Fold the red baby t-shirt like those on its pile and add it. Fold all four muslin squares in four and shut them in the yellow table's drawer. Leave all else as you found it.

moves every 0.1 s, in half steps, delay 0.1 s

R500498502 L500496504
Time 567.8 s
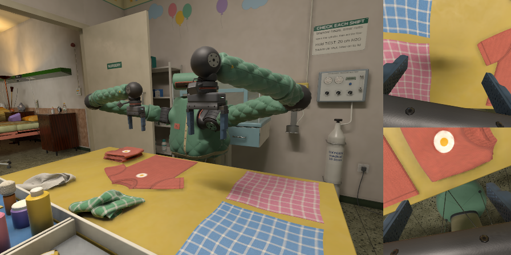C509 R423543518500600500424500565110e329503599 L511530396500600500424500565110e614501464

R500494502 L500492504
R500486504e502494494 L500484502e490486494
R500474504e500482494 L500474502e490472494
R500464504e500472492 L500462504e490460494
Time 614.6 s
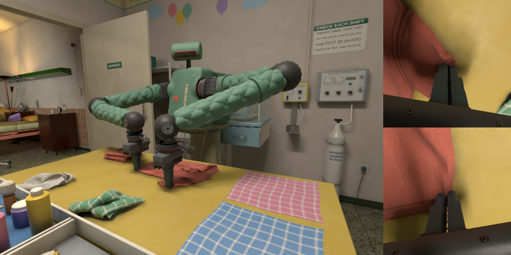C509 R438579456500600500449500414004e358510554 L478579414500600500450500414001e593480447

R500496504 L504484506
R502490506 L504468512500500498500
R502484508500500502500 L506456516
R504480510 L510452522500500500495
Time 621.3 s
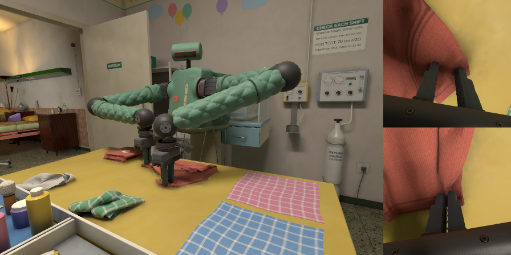C509 R446577470500600500449500414004e355510557 L477579420500600500450500414025e593480447

L500502502
L500502502500500500495
hold
L502502504500500500495
hold
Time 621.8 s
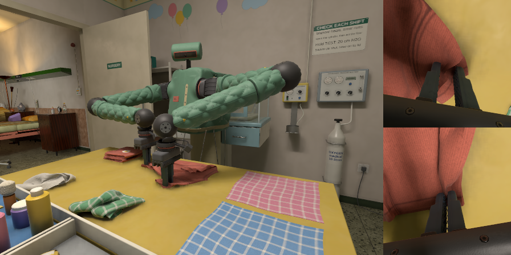C509 R446577470500600500449500414004e355510557 L477579420500600500450500414020e593480447

L500500504500500500495
L500502504
L500502504500500500494
L500502504500500500494
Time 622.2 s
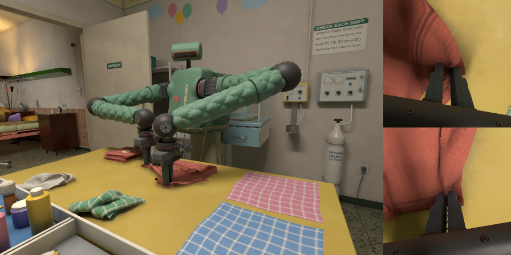C509 R446577470500600500449500414004e355510557 L477579420500600500450500414011e593480447

hold
hold
hold
L502500502
hold
L500502504
L500502504
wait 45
R500496502 L502492504
R500494502 L502484506502500498500
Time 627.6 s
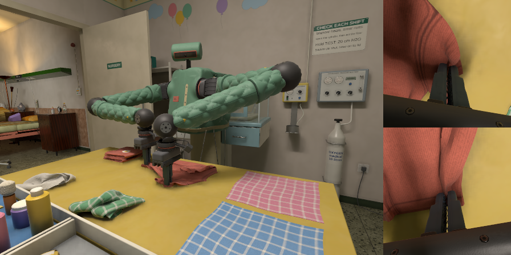C509 R446577470500600500449500414004e355510557 L477579420500600500450499414003e593480447

R500490504 L502470508
R500488504 L504460510
R500488504 L508456514
R500490504 L510460516e504492502
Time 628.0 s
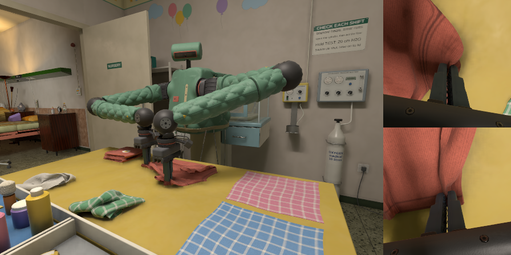C509 R446576470500600500449500414004e355509557 L477574421501600500450501414003e595479448

R500492502 L512462520e508490504
R500492502 L514464522e512490506
R500494502 L516470526
R500490502 L518470528
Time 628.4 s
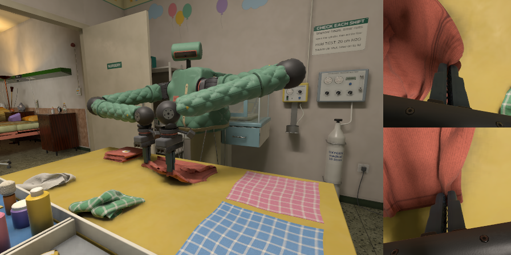C509 R446575471500600500449500414004e355509557 L480567424500600500450501414003e599477450

R500492504 L520474530
L520476530
R500494502 L520480532
L520482534
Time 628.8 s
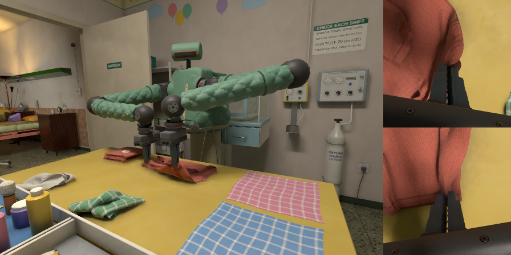C509 R446573471500600500449500414004e355508557 L484562430500600500450501414003e605477453

L522488534
L524492534
L522496536
L522498536
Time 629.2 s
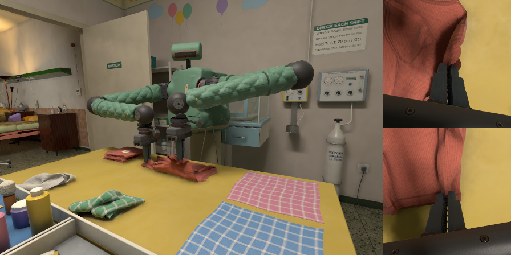C509 R446573470500600500449500414004e355508557 L489560436500600500450501414003e611478456

R500498504 L522502534e512502508
R500500504 L524504536
R500500502 L522508534
R500502502 L522516532
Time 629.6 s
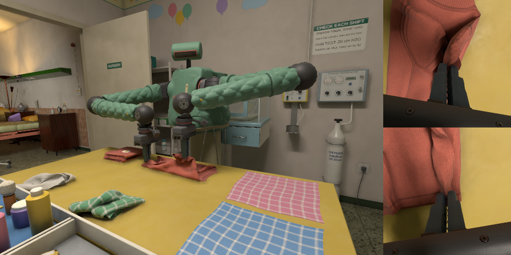C509 R446573471500600500449500414004e355508557 L493561443500600500450500414003e616479459

R500502502 L518520528
R500504502 L516526526
R500506504 L512530522
R500506504 L510532516
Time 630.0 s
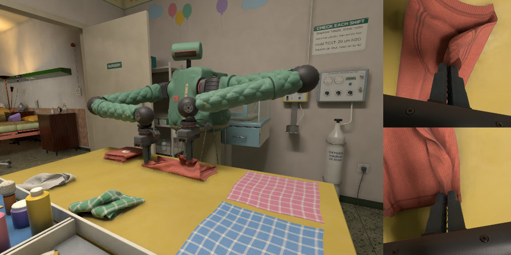C509 R447574470500600500449500414004e355509557 L498565448500600500450501414003e620482462

R500504502 L506528512
R500502502 L506526510
R500502502 L502518506
L502512504
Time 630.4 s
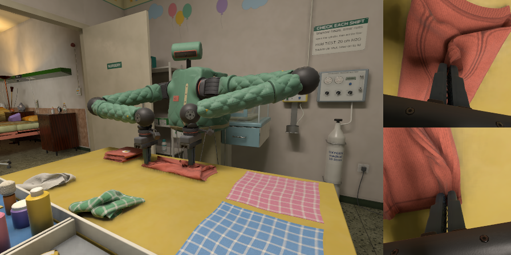C509 R447576470500600500449500414004e355509557 L499572451501600501450501414003e620484462

hold
L500498504
hold
hold
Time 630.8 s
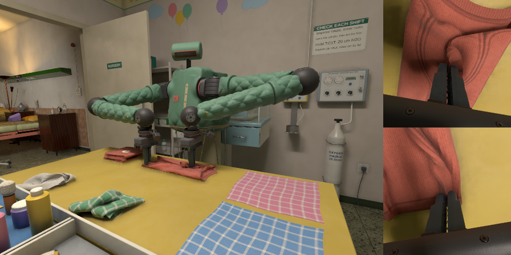C509 R447576470500600500449500414004e355510557 L499574451501600501450501414003e620484462

R502498506500500500506 L502496506500500500508
R502498510500500498516 L504498510500500500520
R504498512 L506498512
R504498510500500500520 L506496512498500500529
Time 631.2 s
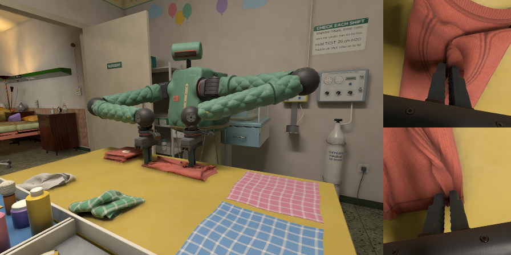C509 R447576471500600500449500414019e355510557 L500574452501600501450501414017e620484462

R504498510 L504496512
R504496510 L504496512
R504496510 L504496512
R504496508 L504494510
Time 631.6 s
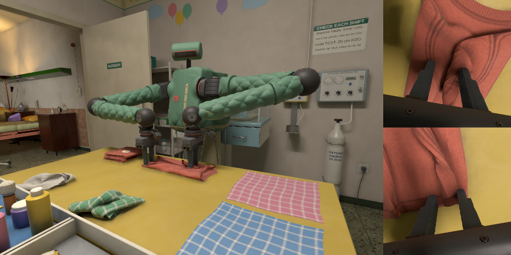C509 R448576473500600500449500414030e355510558 L501574454501600500450500414036e622485463

L504496508
hold
hold
hold
R500482506500504500500 L500482504500506502500
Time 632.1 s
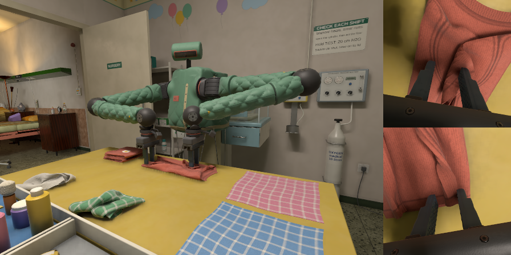C509 R448576473500600500450500414030e355510558 L502574455500600500450500414036e623485464

R502466508500512500503 L502466506500512502504
R506450512500520500500e500480494 L506450506500520500500
R508442514500528500500 L510442506500528500506e510492510
R506452514498532500500 L510450502500534500500e510488510
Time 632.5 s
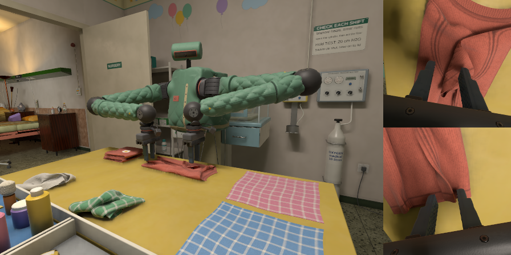C509 R449571475500600500443500418030e354508558 L502569455500600500443500418040e625485466

R504474512500534500500 L510468498500534500500
R502488510500534500500 L510480492500534500500
R504486508500534500500 L512482486500536500504
R504488510500534500500 L514484484500536500500
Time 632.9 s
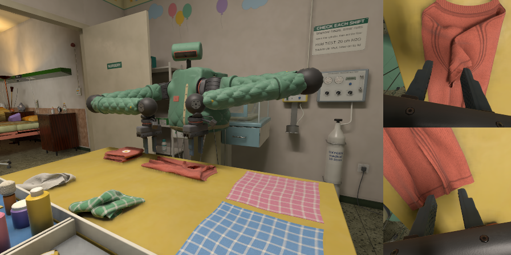C509 R450564477500600500425500434033e353506558 L504561454499600500424500435042e628484468

R502490512500534500503 L514484484500536500500
R500492510500536500500 L516486484498534500500
R500492510500536500500 L516488482498534500500
R500494508500534500500 L514490480500534500500
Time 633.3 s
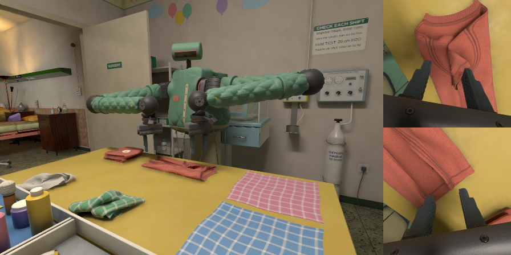C509 R450563478500600500411500455036e353507558 L507559450499600500410499456046e631485471

R500494508500536500500e504508498 L512490480500536500504
R502496508500536500500e502504498 L512492484500536500500
R502496508500534500500 L510494486498534500505
R502496508500534500500 L508496488498532500500
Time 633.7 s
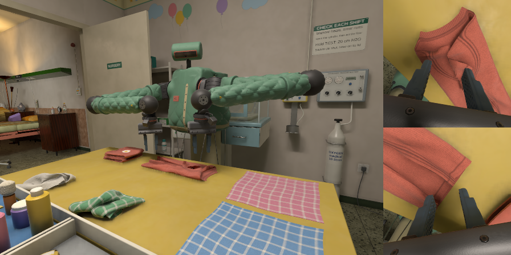C509 R450562479500600500402500480036e352507559 L510557446499600500402499481050e633485473

R502496506500534500500 L506496488500532498500
R502498506500536500500 L504498490500534498500
R502500506500536500500 L504498492500534500500
R500500506500534500500 L504500492498532500500
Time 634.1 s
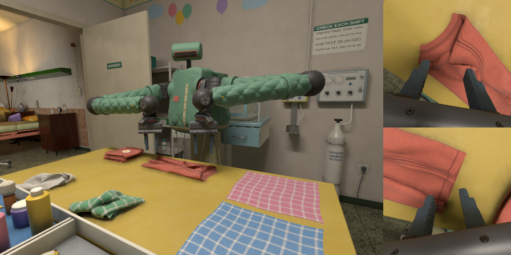C509 R451562480500600500400500505036e353509559 L512557443500600500400500505051e633486473

R502502506500534500500 L504500492498532500503
R502504506498536500500 L502502492500532500500
R502504506498536500500 L502504494500530500504
R500504504500530500500 L500504494500526500500
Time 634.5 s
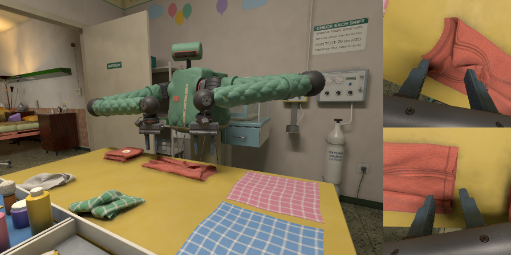C509 R451563481500600500405500530036e353512560 L512558441499600500404499528054e634486473

R500502504500526500500e506508496 L500502496500524500500
R500502504500520500500 L500500498500518500500
R500500504500512500500 L500500502498512500500
hold
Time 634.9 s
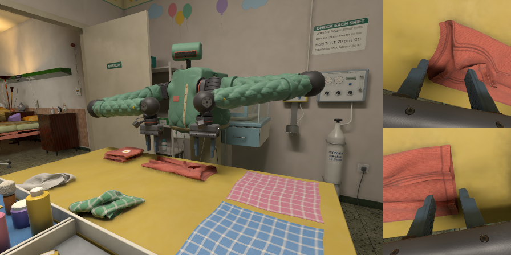C509 R451564481500600500412500548036e353513560 L512559439499600500410499544055e633486473

hold
hold
R506496510494500502500 L484498504504500498497
R512496518488500504500 L466498508510502496493e450478459
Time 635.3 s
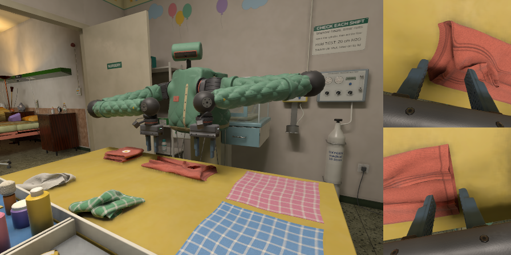C509 R451565481500600500413500550036e353514560 L512560439499600500411500546055e633486473

R518498526484500508500 L444498513514504492500e423468439
R520498530480502512500 L432496515518504490489e409466431
R524498532478502512500 L424498519518504490500e401470431
R522494528480500510500 L426498521516502490496e401472437
